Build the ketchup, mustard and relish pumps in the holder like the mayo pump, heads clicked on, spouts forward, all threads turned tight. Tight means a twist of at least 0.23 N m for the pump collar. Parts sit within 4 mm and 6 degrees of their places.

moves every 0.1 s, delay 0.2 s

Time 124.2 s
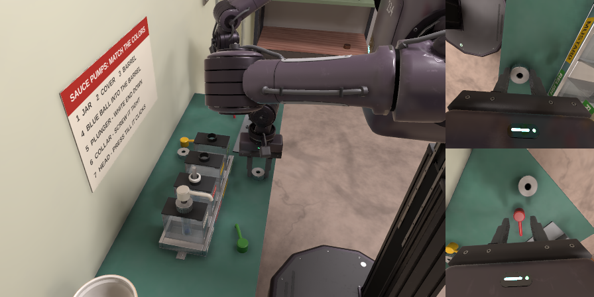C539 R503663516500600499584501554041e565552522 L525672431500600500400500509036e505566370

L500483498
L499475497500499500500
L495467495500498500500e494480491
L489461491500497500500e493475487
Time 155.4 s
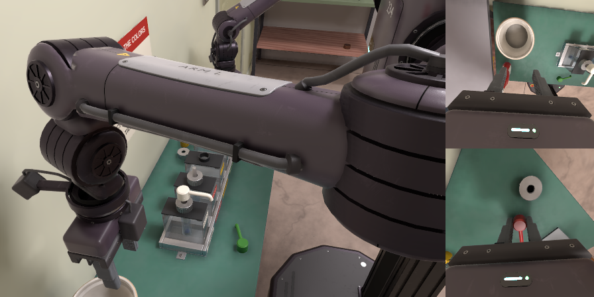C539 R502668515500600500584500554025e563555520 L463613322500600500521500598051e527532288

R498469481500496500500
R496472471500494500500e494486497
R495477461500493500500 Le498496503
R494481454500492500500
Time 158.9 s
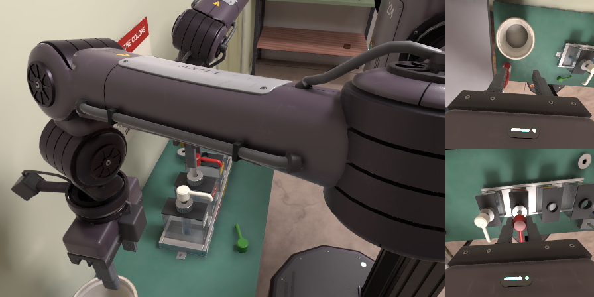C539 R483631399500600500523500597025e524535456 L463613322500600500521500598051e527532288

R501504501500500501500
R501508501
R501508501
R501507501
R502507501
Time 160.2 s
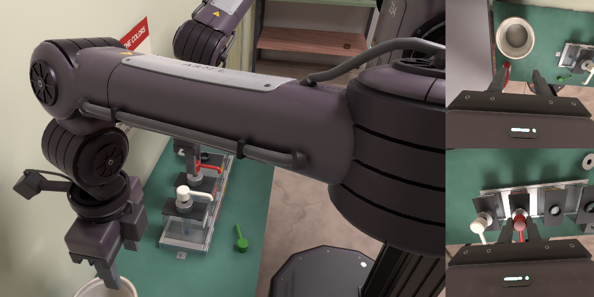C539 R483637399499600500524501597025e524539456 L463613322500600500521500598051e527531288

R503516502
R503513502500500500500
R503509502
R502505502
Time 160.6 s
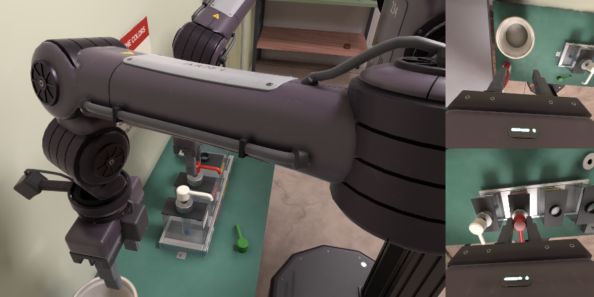C539 R483637399499600500524500597025e523539455 L463613322500600500521500598051e527531288

R502502501
R503501501 L502498501
hold
hold
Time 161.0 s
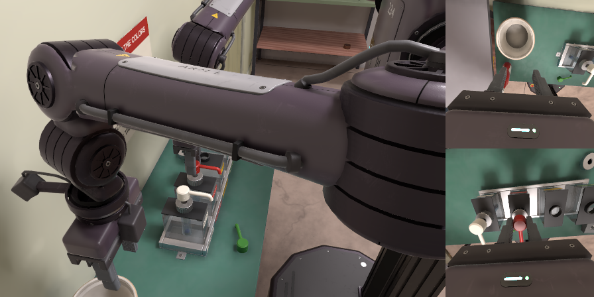C539 R483637399499600500524500597025e524539456 L463613322500600500521500598051e527532288

hold
R502501501500500500517
hold
hold
hold
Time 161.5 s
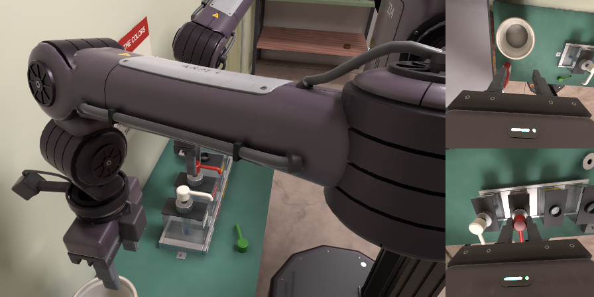C539 R483637399499600500524500597025e524539456 L463613322500600500521500598051e527532288

hold
R502499501
R502498501
R501493501
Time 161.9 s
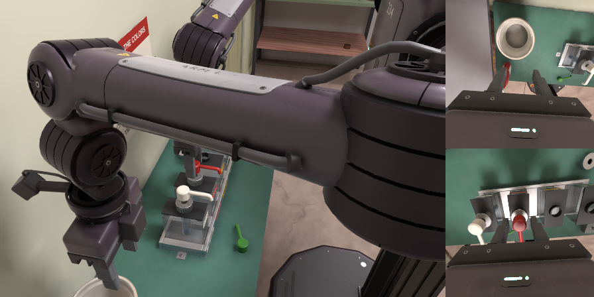C539 R483637400499600500524500597042e524539456 L463613322500600500521500598051e527532288

R501487501
R502477502
R502470504
R503467508
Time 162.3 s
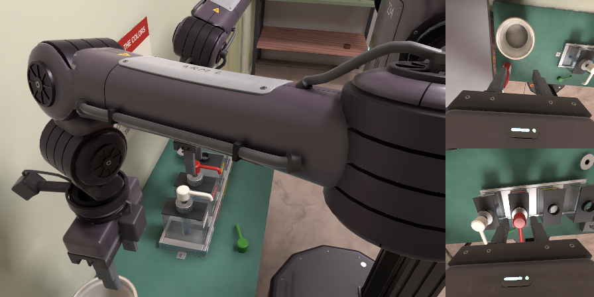C539 R483633400499600500524500597042e524537457 L463613322500600500521500598051e528532288

R504468514e507478509
R505474524e510474516
R507483535e511479524
R509490545
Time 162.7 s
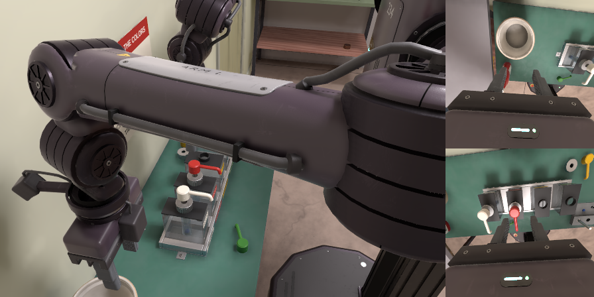C539 R484619404498600500524500597042e526529461 L463613322500600500521500598051e528532288

R509495551
R509497553
R510498553
R510498552e520496535
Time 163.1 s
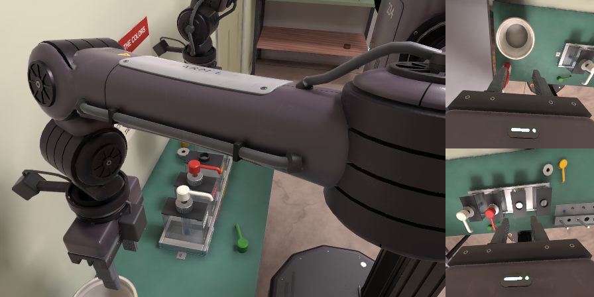C539 R488615427499600500524501597042e535521481 L463613322500600500521500598051e527532288

R510498553e522496533
R510497553500500499500e523498531
R510497553
R510498552
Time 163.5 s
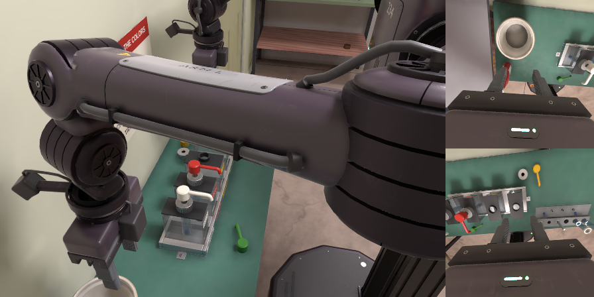C539 R491615447499600500524501597042e542520494 L463613322500600500521500598051e528532288

R510498551
R509498546
R508498540
R506499533
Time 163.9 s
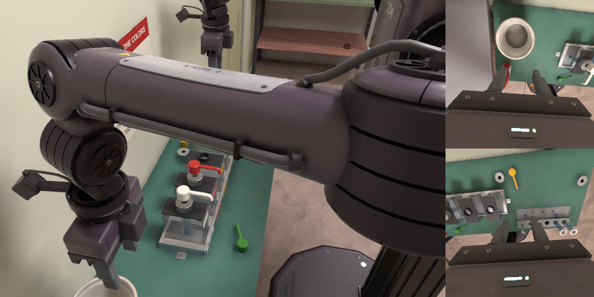C539 R495614470499600499524501597042e554521507 L463613322500600500521500598051e528532288

R505499526
R504499518
R503499511
R502499505
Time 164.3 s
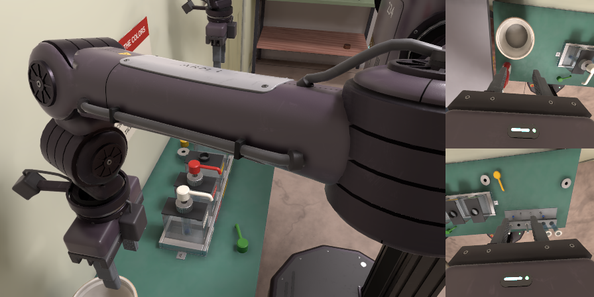C539 R498614484500600499524501597042e563522514 L463613322500600500521500598051e528532288

hold
R501499500
hold
hold
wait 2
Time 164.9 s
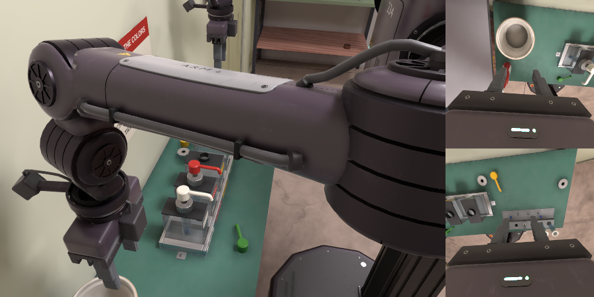C539 R498613485500600500524500597042e564523514 L463613322500600500521500598051e528532288

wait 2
R501500500 B500496500
B500485499
B499469498
B499456497
R503501507 B499449497
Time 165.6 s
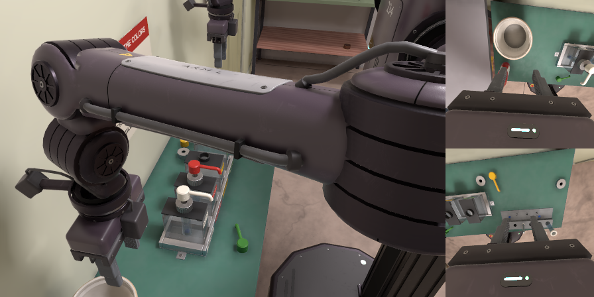C539 R498613487500600500524500597042e564523517 L463614325500600501521499598051e528532290

B499449497
B499455497
B500466498
B500482499
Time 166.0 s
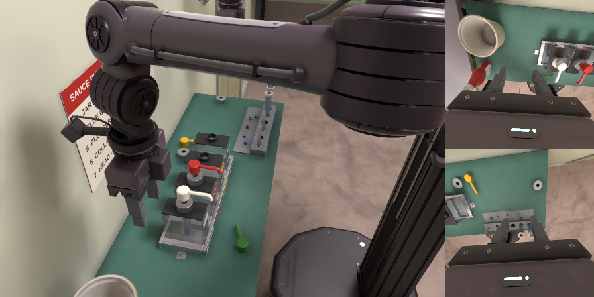C539 R505614513499600499525501597042e570523538 L469612350500600500522500597051e532531312

hold
hold
hold
hold
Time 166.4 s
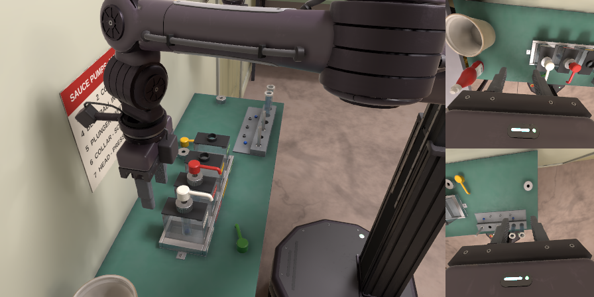C539 R507614519500600499525501597042e573522547 L470613356500600500523500597051e534532321

hold
hold
hold
hold
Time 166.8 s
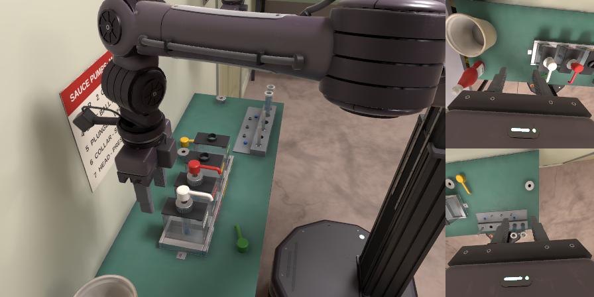C539 R507614518500600500525500597042e573523546 L470613356500600500522500597051e534532321

hold
hold
R505502500500497500500
R508504499500493500500
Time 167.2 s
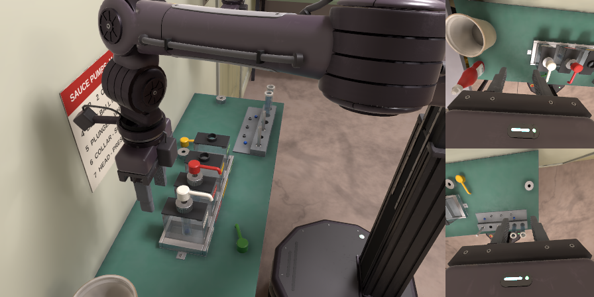C539 R507613518500600500525500597042e573523547 L470613356500600500522500597051e534532321

R513507498500488500500
R518510496500483500500
R523514495500478500500
R528517495500473500500
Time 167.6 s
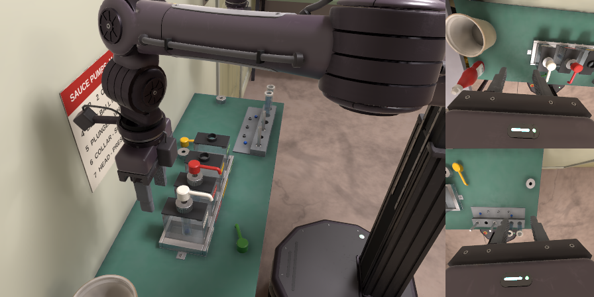C539 R512617517500600500508500600042e575524548 L470613356500600500522500597051e534532321

R531520494500469500500
R533521493500467500500e512516511
R533521493500468500500
R530520493500470500500e510519509
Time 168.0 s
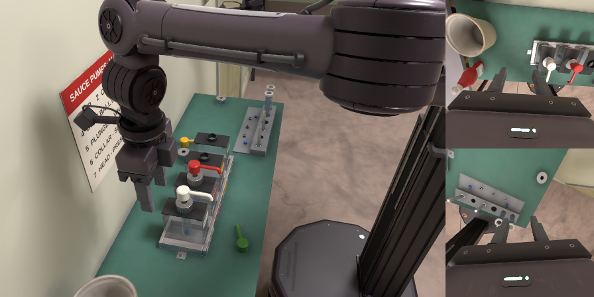C539 R523624514500600500469500595042e580526551 L470613356500600500522500597051e534532321

R526519494500473500500
R523518495500477500500e507515506
R518518496500482500500e504517505
R515518497500487500500e503517504
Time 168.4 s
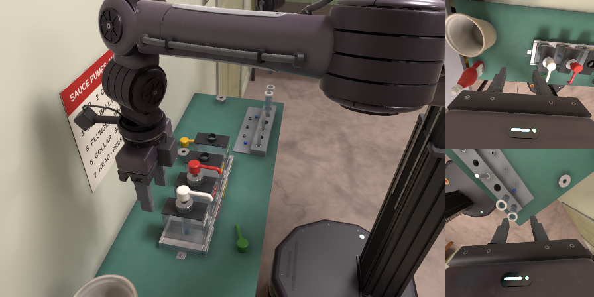C539 R535633511500600500431500573042e585534556 L470613356500600500522500597051e534532321

R510514498500491500500e502513503
R506509499500495500500e499508501
R503504500500498500500e498504500
hold
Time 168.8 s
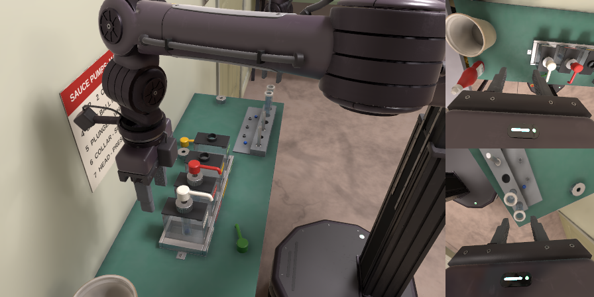C539 R540640510500600500419500559042e588541558 L470613356500600500522500597051e534532321

hold
hold
R501503500
R500507500499500500500
R500511500
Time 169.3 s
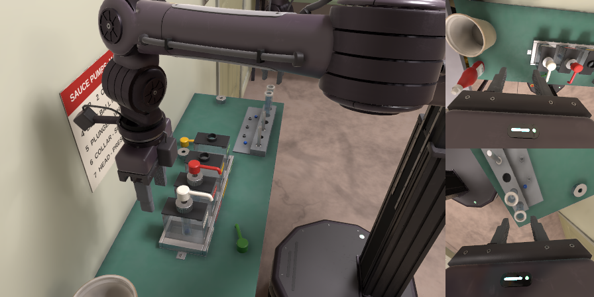C539 R540641510500600500418500558042e588542558 L470613356500600500523500597051e534532321

R501512500
R501510500e497509500
R501506500e498509500
Re499504500
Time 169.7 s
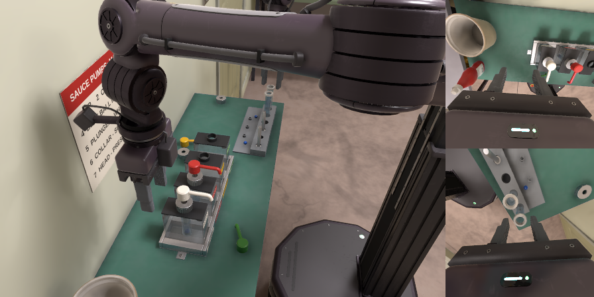C539 R540646510500600500418500558042e586544558 L470613356500600500522500597051e534532321

R501500501
hold
hold
R501499500500500500460
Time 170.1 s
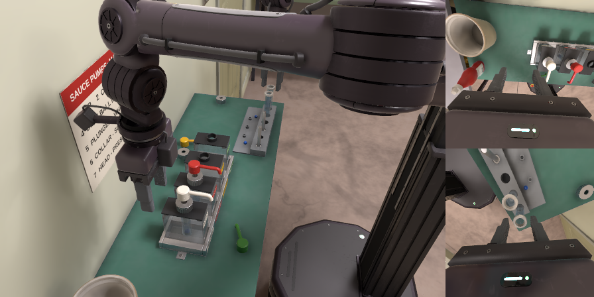C539 R540647510500600499418500558042e587546558 L470613356500600500522500597051e534532321

R501499500500500500460
R501500500500500500460
hold
R501500500500500500465
hold
R501498500
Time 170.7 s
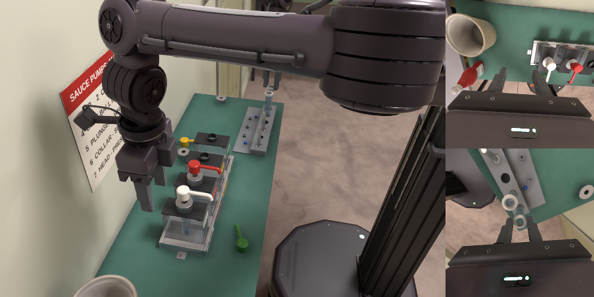C539 R540647510500600500418500558027e586546558 L470613356500600500522500597051e534532321

R501493500
R501487500
R501478500
R501469500
R501460500
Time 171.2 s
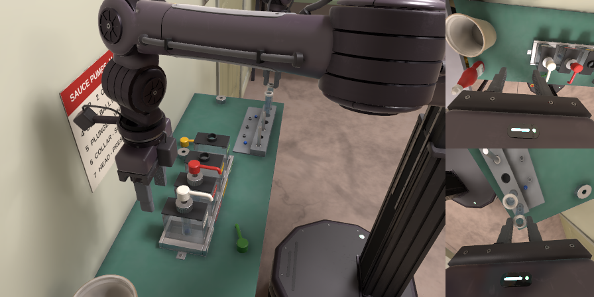C539 R540643510500600499418500558026e588544558 L470613356500600500522500597051e534532321

R501454500
R500451498e504476497
R498452496500499500500e500465492
R495459492501498500500e495466491
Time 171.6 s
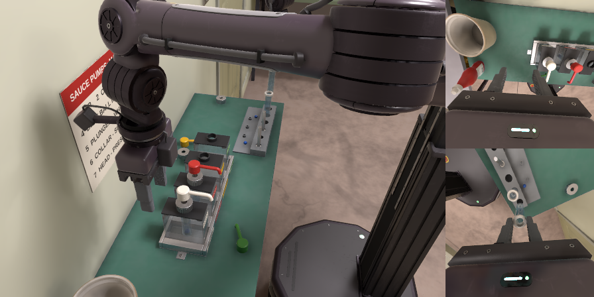C539 R540625510500600499418500558026e593538558 L470613356500600500522500597051e534532321

R493468487500498500500e489467486
R487478479500497499500e478466482
R481487471500495500500e468471478
R475495463500494500500e459478475
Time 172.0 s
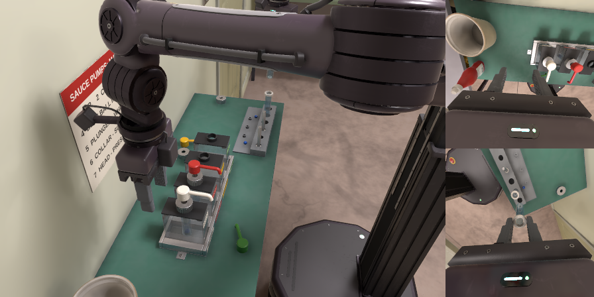C539 R538610506500600500417500556026e591527555 L470613356500600500522500597051e534532321

R473499458499493500500e455484470
R472501456499493500500
R472501456499493501500
R472501456499493501500
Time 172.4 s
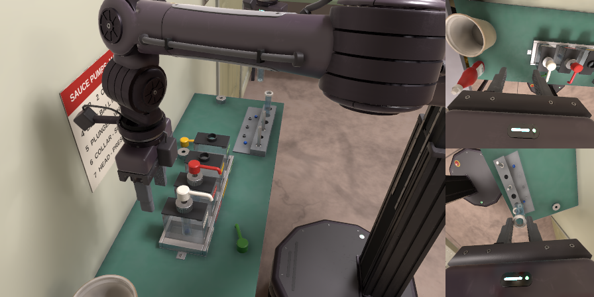C539 R525607489501600500412501547026e570515540 L470613356500600500522500597051e534532321

R472501456500493501500
R472502457500493501500
R472502457499493501500e471499457
R472502457499493500500
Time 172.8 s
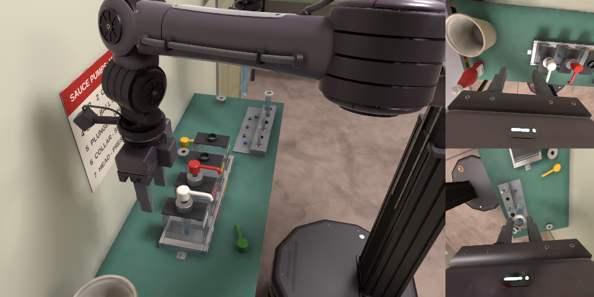C539 R512607469500600500407500538026e553514523 L470613356500600500522500597051e534532321

R473502460500493500500
R477505464500494501500
R480507469499495501500
R486512478499496501500
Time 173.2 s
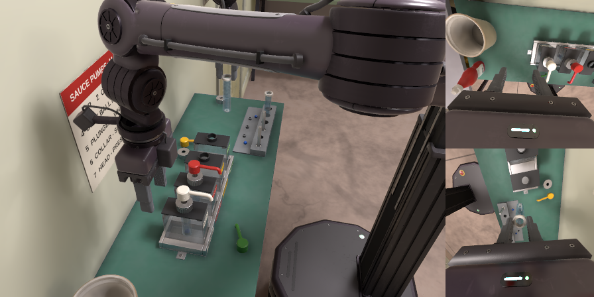C539 R501609452501600500404501529026e545514508 L470613356500600500522500597051e534532321

R491514486500497501500e489515482
R495512492
R498508496500499500500
R500504499
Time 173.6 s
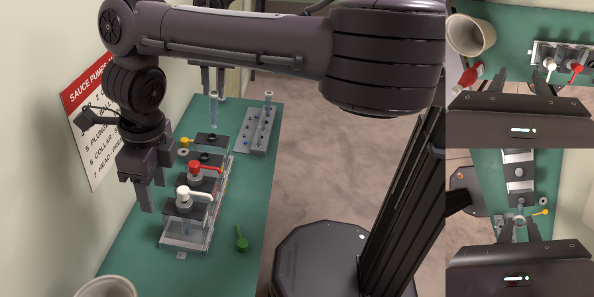C539 R493614441500600500403500522026e538520496 L470613356500600500522500597051e534531321

hold
hold
hold
hold
R501499502
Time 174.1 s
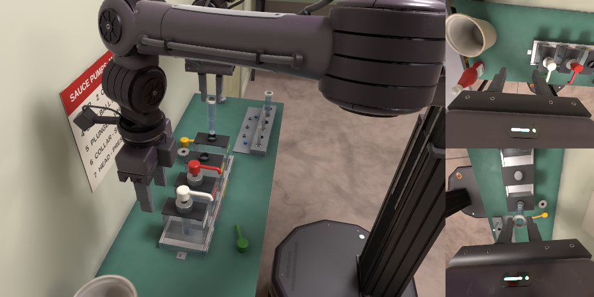C539 R492616440500600500402500522026e538521495 L470613356500600500522500597051e534531321

hold
R502499502
hold
hold
hold
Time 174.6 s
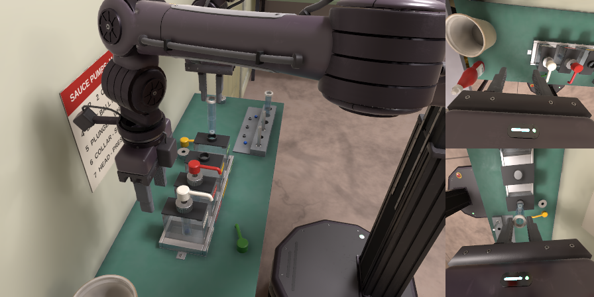C539 R492616440500600500402500522026e538521495 L470613356500600500522500597051e534531321

R501504501
R500508501499500500500
R500508501
R501507501
R502509501
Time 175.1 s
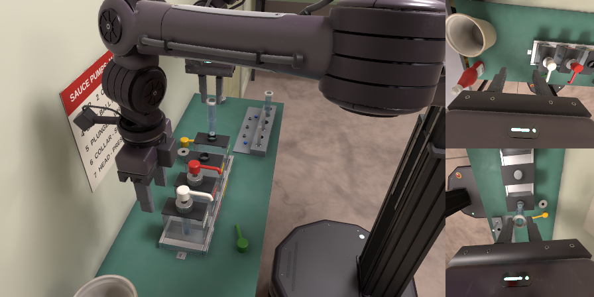C539 R492618440500600499402501522026e538522495 L470613356500600500522500597051e534531321

R502513501
R501522501
R501529501
R501533500
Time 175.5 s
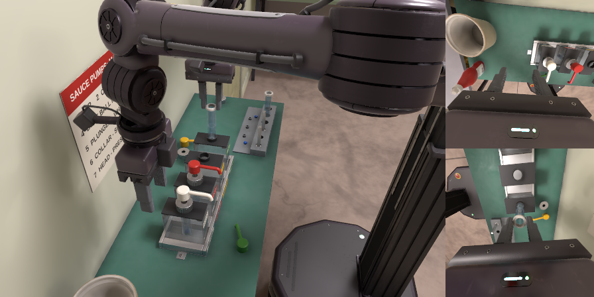C539 R492623440501600499402501522026e537524495 L470613356500600500523500597051e534531321

R501532501
R502527501
R502521501
R502514500
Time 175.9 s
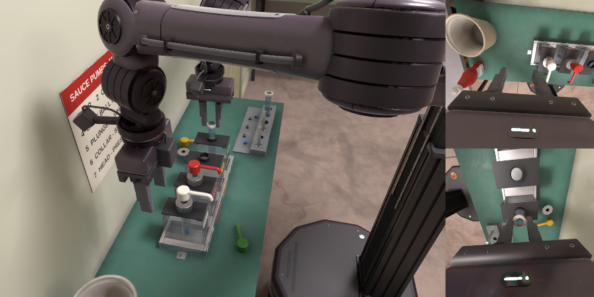C539 R492637440501600499402501522026e534533494 L470613356500600500522500597051e534531321

R502508500
hold
R501500501
hold
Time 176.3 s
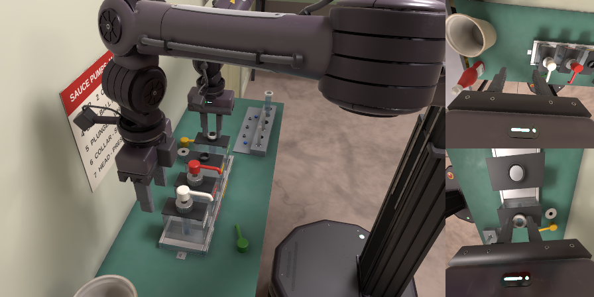C539 R492644440500600499402501522027e533537493 L470613356500600500523500597051e534531321

hold
R501500501500500500516
hold
hold
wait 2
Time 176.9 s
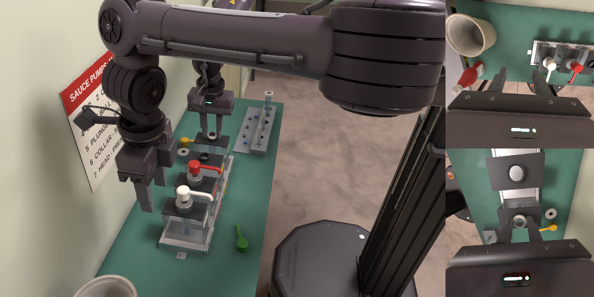C539 R492644440501600499402501522035e533537492 L470613356500600500522500597051e534531321

hold
R501496501
R501490501
R502482502
R503474504
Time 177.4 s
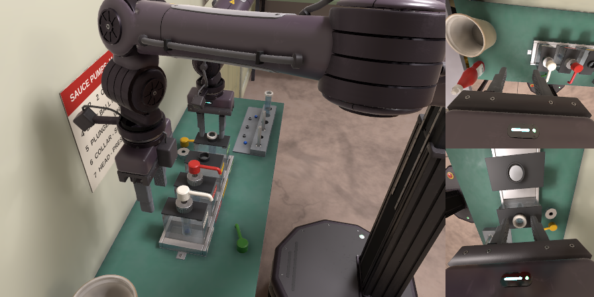C539 R492644440501600499402501522042e533537493 L470613356500600500523500597051e534531321

R506471507499501500500
R510473512
R516480519499501501500
R522489528498502501500
